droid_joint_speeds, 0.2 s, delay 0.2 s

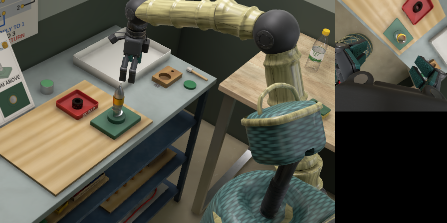R joints 158 -6 9 90 3 -67 146, 749 -82 288, 1 1 -100, 69 -72 0, 112. Torso joints 511. Camera -334 827 1276, 54 -56 -63, -62 -77 16

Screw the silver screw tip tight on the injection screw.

done
